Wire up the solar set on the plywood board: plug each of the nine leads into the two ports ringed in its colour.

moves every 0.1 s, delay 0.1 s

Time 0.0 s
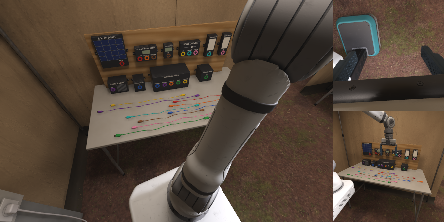C550 R588603365500600500592500538110e534515295 E477550

hold
B500500497
B500500488
B500500474
R501500500 B500500457
B500500441
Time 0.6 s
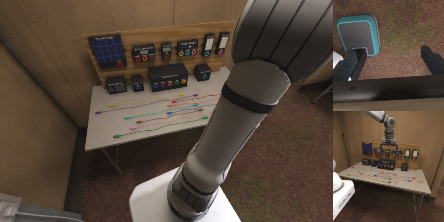C550 R588603365500600501592499538110e534515295 E477550

R501500499 B500500426
R501500499 B500500413
B501500402
R501500500 B501499392
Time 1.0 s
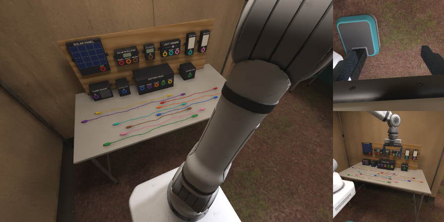C550 R588603364500600501592499538110e533515295 E477550

B500500385
R500499499500501500500 B500500383
B501498386
B501498389
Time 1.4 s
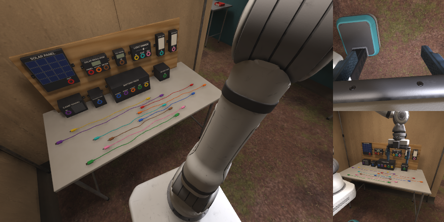C550 R589603364500600501593499537110e534515295 E477550

B498502396
R498497494 B500499404
B501496417
R502504506 B499500433
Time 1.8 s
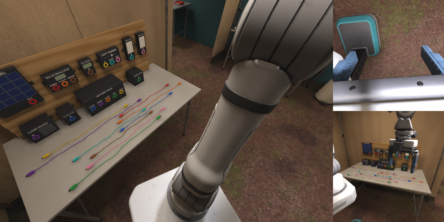C550 R588604364500600500593500537110e533515293 E477550

B499500445
B500498462
R501503505 B500498476
R499501501500499500500 B505499486
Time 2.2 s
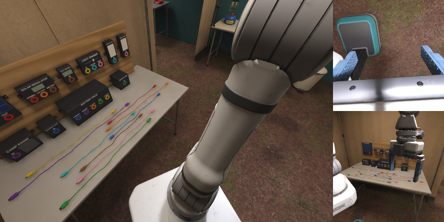C550 R588604364500600500593500538110e533515294 E477550

R497498498 B516498492
B527499496
B536500501
B543500503
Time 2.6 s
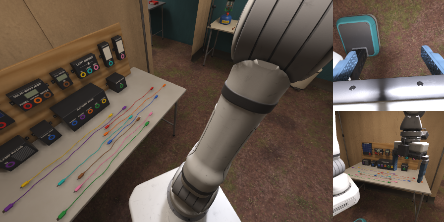C550 R588603365500600501592500538110e535515293 E477550

B549501503
B552501503
B552501503
B548501503
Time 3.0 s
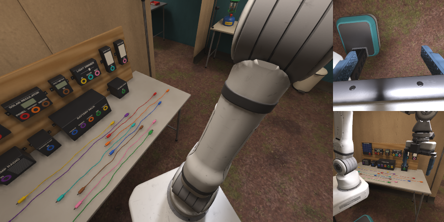C550 R588603365500600501592500538110e534515294 E477550

B543501503
B536501503
B526501503
B515501503
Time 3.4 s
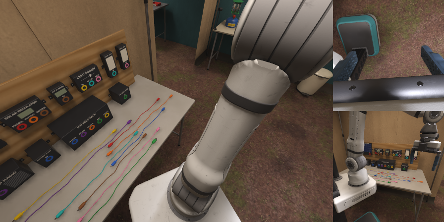C550 R588603364500600500592499538110e534515294 E477550

B506501506
B504501516
B507501530
R499500501 B511502547
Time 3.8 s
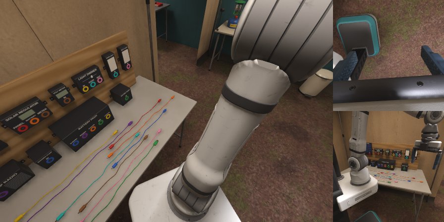C550 R588603365500600501592500538110e534515295 E477550

R498500502 B513501564
B516502579
R499500500 B518503593
B520503602
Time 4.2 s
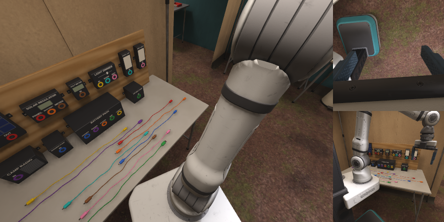C550 R588603365500600501592500538110e534515295 E477550

B519502609
B521505610
B522506602
B517502588
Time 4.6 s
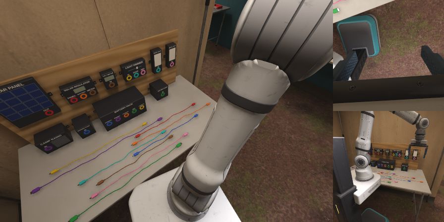C550 R588603365501600500592499538110e536515294 E477550

B513503579
B511507558
B506506544
R503500498 B502505529
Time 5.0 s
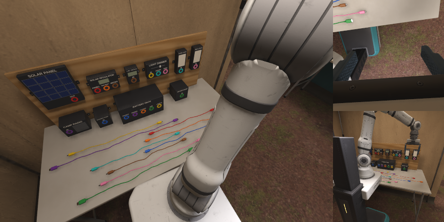C550 R588603365501600500592499538110e535515294 E477550

hold
R499500500
hold
R502500500
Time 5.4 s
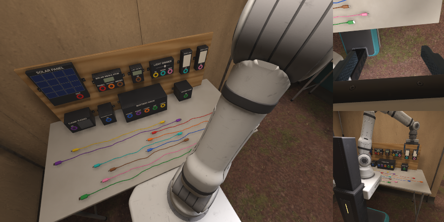C550 R588603365500600501592499538110e534515294 E477550

hold
hold
hold
hold
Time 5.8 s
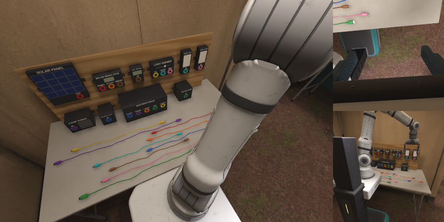C550 R588603365500600501592499538110e534515294 E477550

hold
B500500500
E511496
E533487
E555479
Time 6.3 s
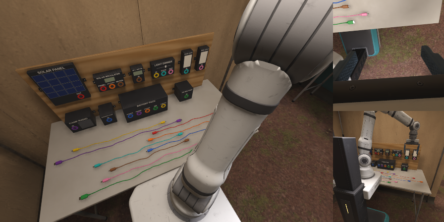C548 R596604358500600501595499532110e538516292 E480548

E563476
E548482
hold
hold
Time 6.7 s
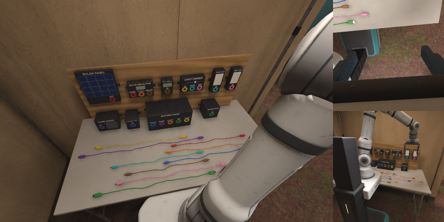C544 R618605337500600501599499514110e548517283 E491544

hold
hold
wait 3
R500502500
R500506500e500506500
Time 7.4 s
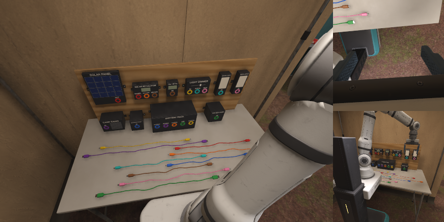C544 R620605336500600501599499513110e549517282 E492544

R500511500e500511500
R500515500e499517500
R500518500e500520500
R500523500e500523500
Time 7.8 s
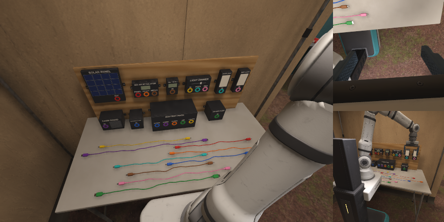C544 R620605336500600501599500513110e549517282 E492544

R500527500e501523501
R500528500e501523501
R500525500e500523500
R500524500e500523500
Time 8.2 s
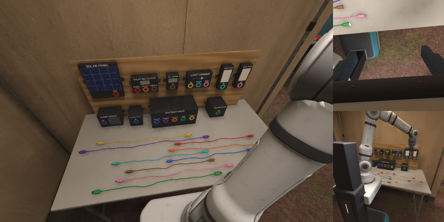C544 R620607336500600501599499513110e550517282 E492544

R500521500e500522500
R500521500e500521500
R500520500e499521500
R499522500e500522500
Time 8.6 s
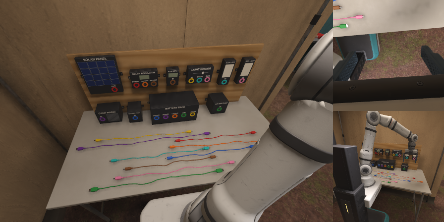C544 R620607336500600501599499513110e550517282 E492544

R500522500e500522500
R500521500e500522500
R500522499e500522500
R500522500e500522500
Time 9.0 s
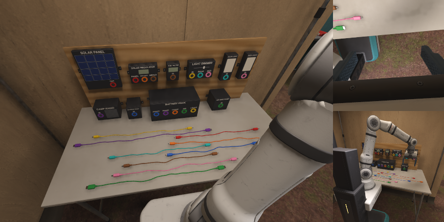C544 R620607336500600501599499513110e550517282 E492544

R500521500e500522500
R500521500e500522500
R500521500e499522500
R500522500e500522500
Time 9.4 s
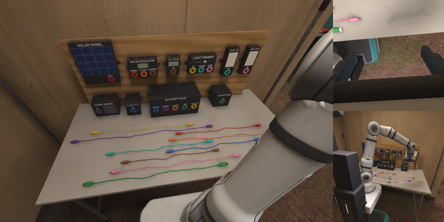C544 R620607336500600501599499513110e550517282 E492544

R500522500e500522500
R500522500e500522500
R500521500e500522500
R500522500e500522500
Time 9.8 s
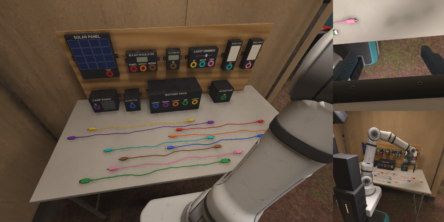C544 R620607336500600501599499513110e550517282 E492544

R500522500e500522500
R500521500e500522500
R500521500e500522500
R500522500e500522500
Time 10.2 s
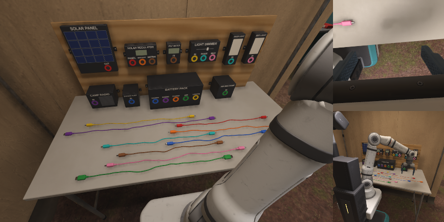C544 R620607336500600501599499513110e550517282 E492544

R500520500e499522499
R500516500e498522499
R500511500e498517499
R500506500e499509499
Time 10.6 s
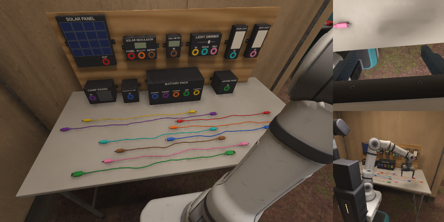C544 R620605336500600501599500513110e549517282 E492544

R500502500
hold
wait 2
R488501505503508500460
R474502510505516500460
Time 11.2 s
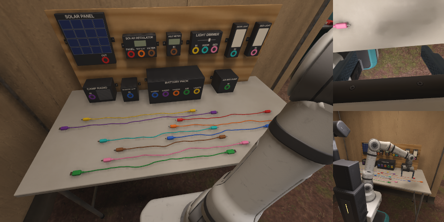C544 R619605336500600501599499512110e548517281 E492544

R460502515508525500460
R454504519510530499460
R450505520511532498460
R450505520511532497460
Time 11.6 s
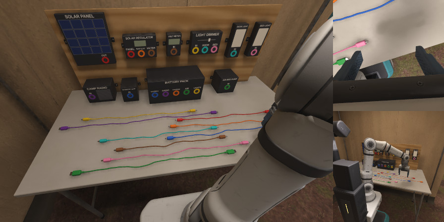C544 R603606342504599512597499476083e537515274 E492544

R454506519510530496460
R458507517508528496464
R462507515507526496500
R465507513507524495500
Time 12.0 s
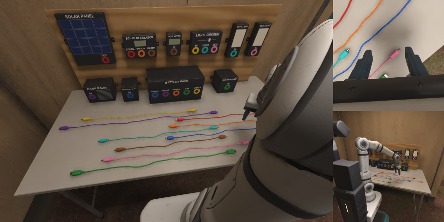C544 R585609350517597520580499439047e530515265 E492544

R468506512506522495500
R470507512505521495500
R471507512505521495500
R469508511504522494500
